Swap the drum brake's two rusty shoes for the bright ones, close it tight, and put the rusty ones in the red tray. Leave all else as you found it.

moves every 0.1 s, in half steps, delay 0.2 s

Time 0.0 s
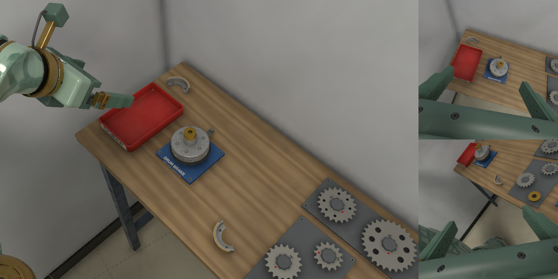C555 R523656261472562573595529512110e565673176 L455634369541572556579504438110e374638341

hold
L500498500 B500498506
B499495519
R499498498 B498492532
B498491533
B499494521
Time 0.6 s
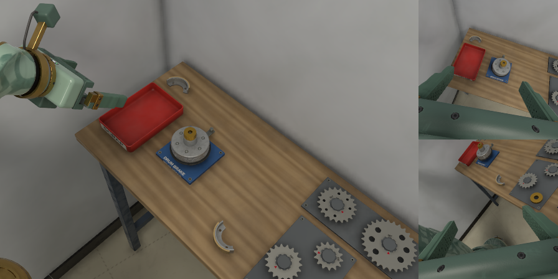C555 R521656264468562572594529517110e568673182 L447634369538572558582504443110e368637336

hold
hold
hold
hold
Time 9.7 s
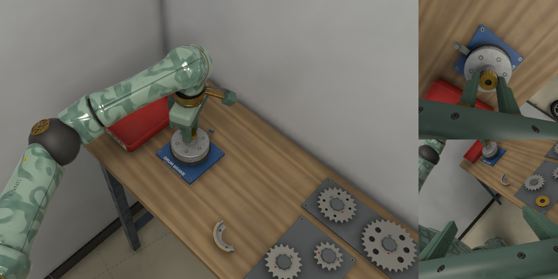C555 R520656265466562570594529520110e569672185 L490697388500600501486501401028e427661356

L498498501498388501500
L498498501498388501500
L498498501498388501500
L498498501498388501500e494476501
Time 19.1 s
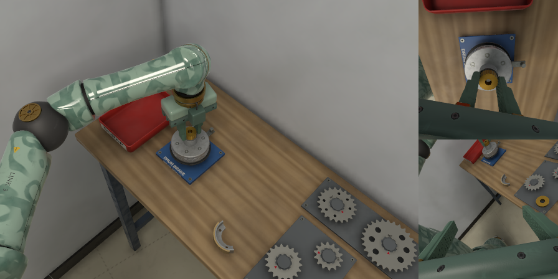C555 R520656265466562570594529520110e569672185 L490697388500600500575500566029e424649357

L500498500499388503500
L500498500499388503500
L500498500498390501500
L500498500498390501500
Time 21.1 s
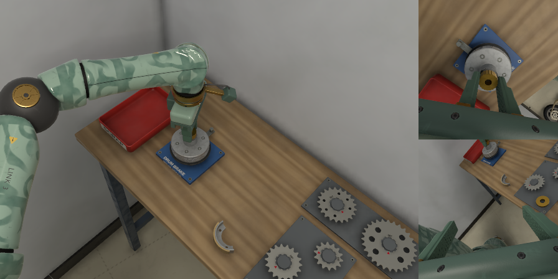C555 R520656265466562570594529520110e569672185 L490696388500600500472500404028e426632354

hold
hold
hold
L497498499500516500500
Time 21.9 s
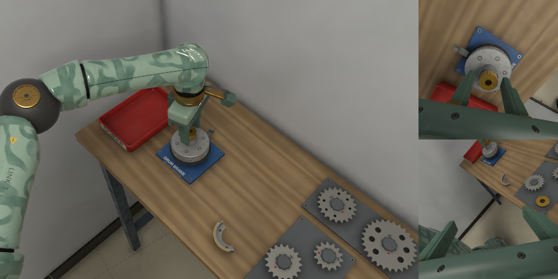C555 R520656266466562570594529520110e569672185 L490697388499600500443500418043e426633354

L497498499500608500500
L498498501501608497500
L500500500501608497500
L497500499502608499500e497514503
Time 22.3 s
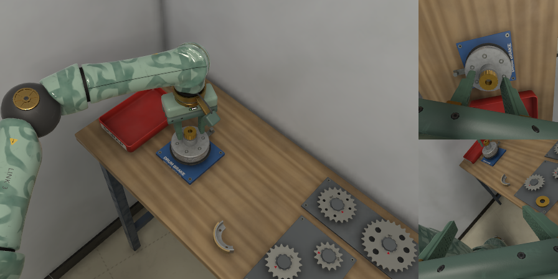C555 R520656265466562570594529520110e569672185 L490696388500600500400500496043e425638355

L499498498500610500500
L499498498500610500500
L499500498502608499500
L498500501502608499500
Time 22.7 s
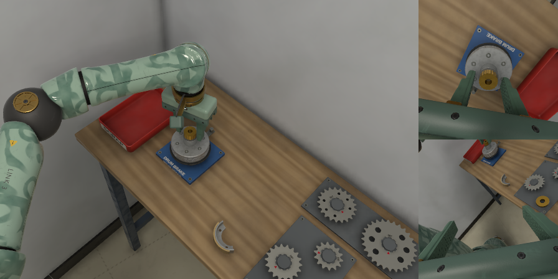C555 R520656266466562570594529520110e570672185 L490696388500600500430500572043e424642356

L498498501502610499500
L500498500502610499500e500508500
L499500498502608499500
L499498498500608500500
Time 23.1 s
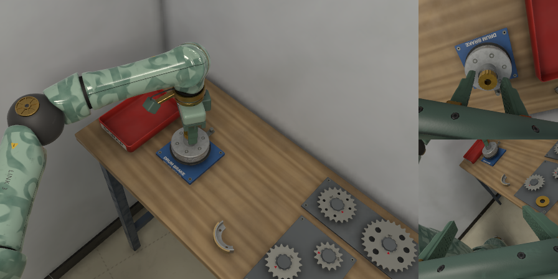C555 R520656266466562570594529520110e569672185 L490696388500600501507499600043e424645356

L498500501500608500500
L500500500501610497500
L499498498501610497500
L499498498502608499500
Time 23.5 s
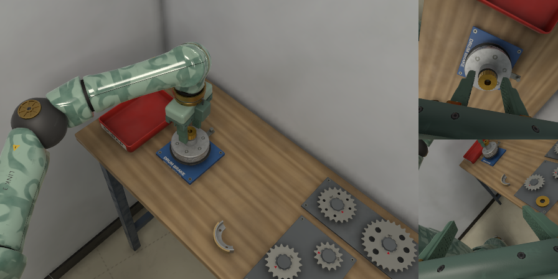C555 R520656266466562570594529520110e569672185 L490697388500600500572500570043e424649357

L499500498502608499500
L500500500502610499500
L498498501502608499500
L499498498502608499500e503510501
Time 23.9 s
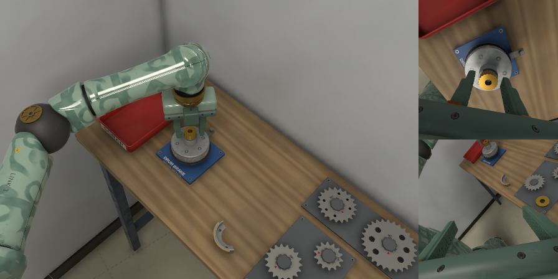C555 R520656266466562570594529520110e569672185 L490697388500600500600500493043e425653357

L499500498500610500500
L500498500500610500500
L500498500501608497500
L499498498501608497500
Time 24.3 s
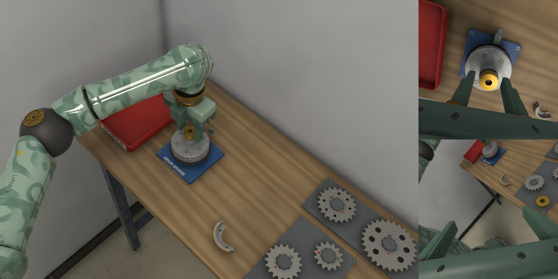C555 R520656266466562570594529520110e569672185 L490696388499600500553500415043e426656357

L497500499502608499500
L499500498502600499500
L500500500500586500500
L498498501500558500500
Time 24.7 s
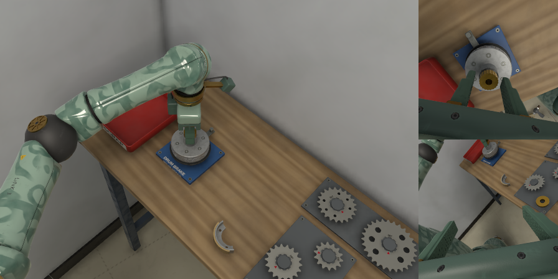C555 R520656266466562570594529520110e569672185 L490697388500600500486500401043e427660357

L499498498500526500500
hold
hold
hold
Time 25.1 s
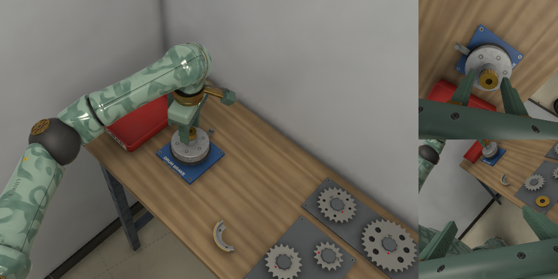C555 R520656265466562570594529520110e569672185 L490696388500600500460500408043e428662356

L500500500500498500460
L500500500500498500460
L499498498500500500460
L498498501500500500490
L498498501500474500490
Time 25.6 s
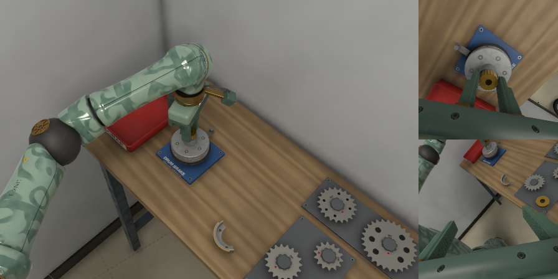C555 R520656265466562570594529520110e569672185 L490697388500600500461500408029e428662356

L498498501500430500490
L498498501501400502500
L498498501501388502500
L498498501498388501500
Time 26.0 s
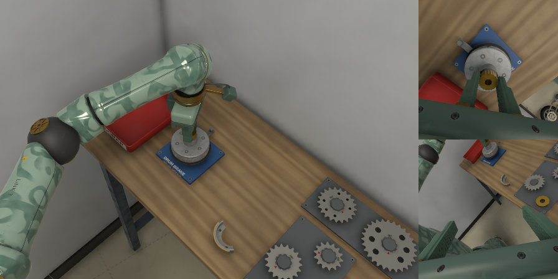C555 R520656265466562570594529520110e569672185 L490697388500600500495500400029e427659357

L498498501498390501500
L498498501498388501500
L498498501498388501500
L498498501498388501500
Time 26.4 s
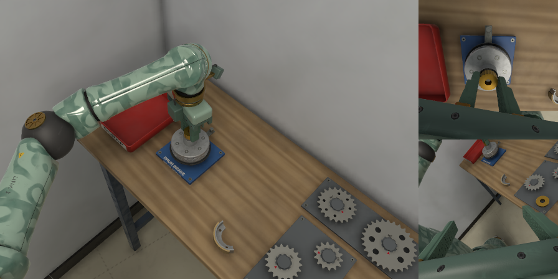C555 R520656265466562570594529520110e569672185 L490696388500600500579500438029e425656357

L498498501498388501500e496476500
L498498501498388501500
L498498501498390501500
L498498501499390503500
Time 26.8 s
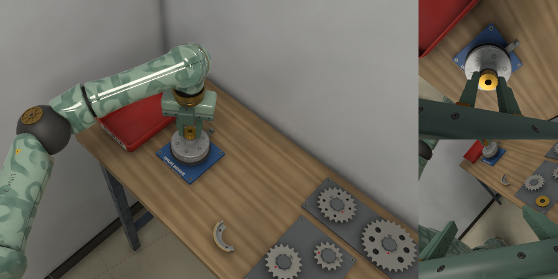C555 R520656265466562570594529520110e569672185 L490696388500600500600500508029e425651357

L498498501499388503500
L500498500499388503500
L500498500499388503500
L500498500498390501500
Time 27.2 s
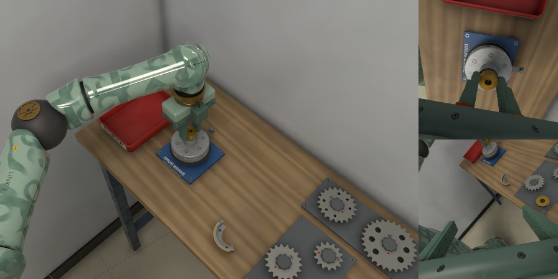C555 R520656265466562570594529520110e569672185 L490696388500600500559500580029e424648357

L500498500498390501500e501474497
L500498500498388501500
L500498500498388501500
L500498500496390502500
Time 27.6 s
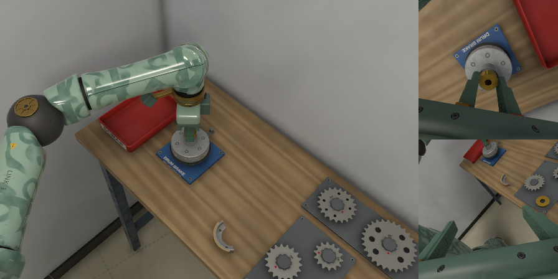C555 R520656265466562570594529520110e569672185 L490696388500600501479499598029e424643356

L500498500498390501500
L500498500498388501500
L500498500497388499500
L500498500500390500500
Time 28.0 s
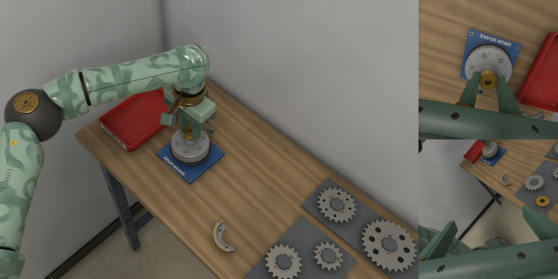C555 R520656265466562570594529520110e569672185 L490696388499600501413499549029e425640356

L500498500500388500500e502474495
L500498500500388500500
L500498500498390501500e501492497
L500498500498390501500
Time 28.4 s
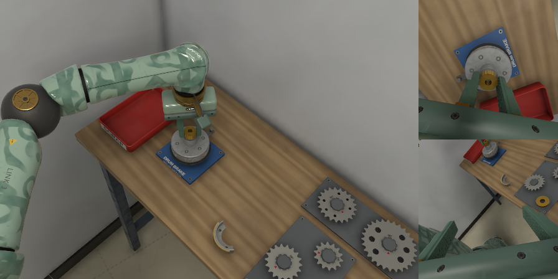C555 R520656265466562570594529520110e570673185 L490696388499600501410500456029e425635355

L500498500498388501500
L500498500498414501500
L500498500498460501500
hold
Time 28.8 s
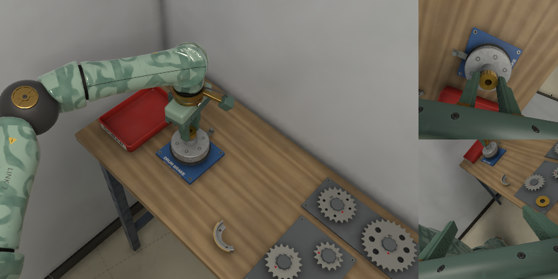C555 R520656265466562570594529520110e570672185 L490696388500600500461500408029e425633354

hold
L500498500500500500514
hold
hold
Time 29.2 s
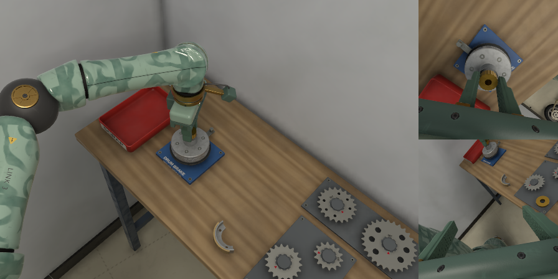C555 R520656265466562570594529520110e570673185 L490696388500600501471501404042e425633354

L499500498
L499500498501508502500
L499500498500542500500
L499498498500578500500
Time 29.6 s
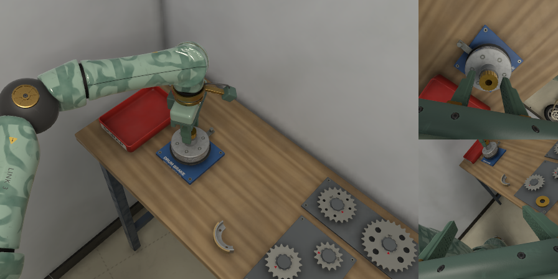C555 R520656266466562570594529520110e570673185 L490696388500600500470500405043e426633354

L498498501502598499500
L498500501502606499500
L499500498502608499500
L499498498500610500500
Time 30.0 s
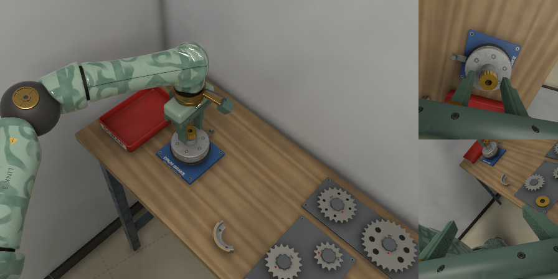C555 R520656266466562570594529520110e570673185 L490696388500600501421500438043e425637355

L500498500500610500500
L500500500501608497500e499512503
L497500499501608497500
L497498499502610499500
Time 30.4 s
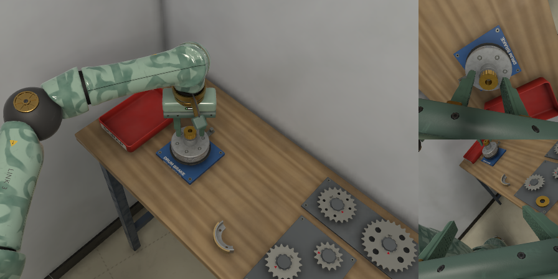C555 R520656266466562570594529520110e569672185 L490696388500600500404500527043e424641356

L499500498502610499500
L500500500500608500500
L498498501500608500500
L499498498502610499500
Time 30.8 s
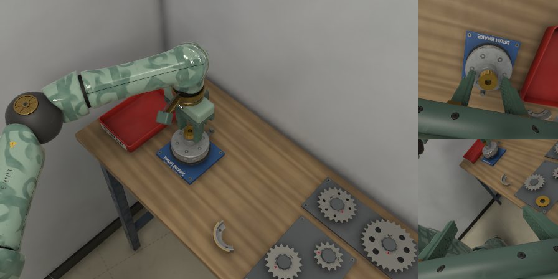C555 R520656266466562570594529520110e569672185 L490696388500600500447500585043e424645356

L499498498502608499500
L500498500502608499500
L500500500502610499500e503510501
L499500498502610499500
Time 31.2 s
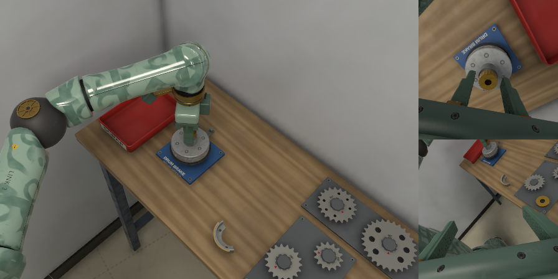C555 R520656266466562570594529520110e569672185 L490696388500600500537500593043e425649357

L499498498502608499500
L497498499500608500500
L498498501500610500500
L500500500501610497500
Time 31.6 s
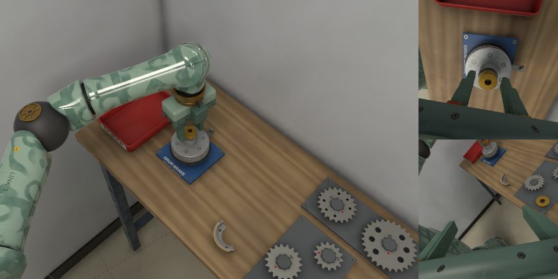C555 R520656265466562570594529520110e569672185 L490696388499600500594501535043e425652357

L499500498501608497500
L499500498502608499500
L499498498502610499500
L500498500502610499500
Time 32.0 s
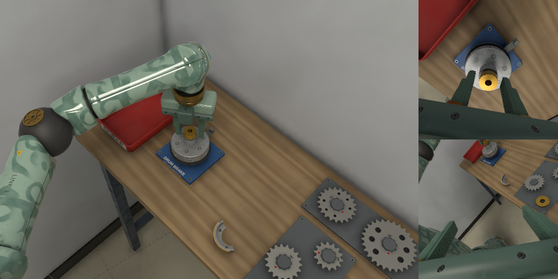C555 R520656266466562570594529520110e569672185 L490696388500600500589500454043e426656357

L500500500500608500500
L499500498500606500500e504512498
L497498499502602499500
L498498501502592499500
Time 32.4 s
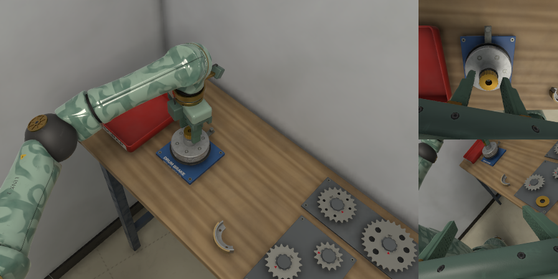C555 R520656266466562570594529520110e569672185 L490696388499600500526500403043e427660357

L500500500500556500500
hold
L499498498500502500500
hold
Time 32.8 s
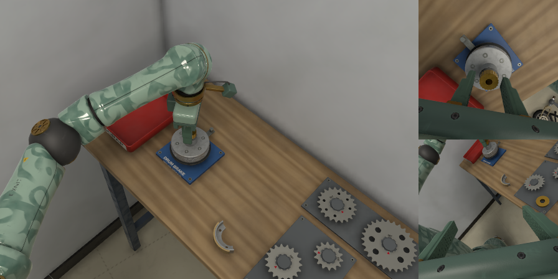C555 R520656266466562570594529520110e569672185 L490696388499600500482500402043e428662356

L497498499500500500460
L500500500500500500460
L500500500500500500465
hold
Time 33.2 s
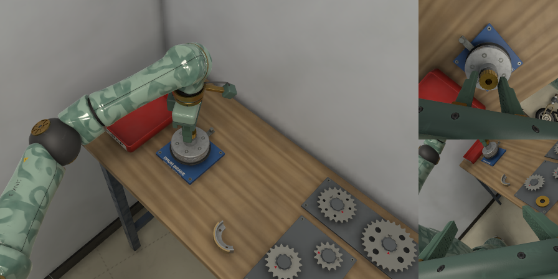C555 R520656265466562570594529520110e569672185 L490696388499600500481500402029e428662356

L500500500500492500500
L500500500500462500500
L500500500500428500500
L500500500500404500500
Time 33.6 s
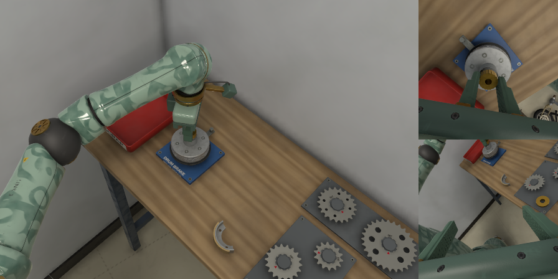C555 R520656265466562570594529520110e569672185 L490696388500600500494500400028e427661356

L500500500498394501500
L500500500498392501500
L501500502498392501500
L501500502498390501500
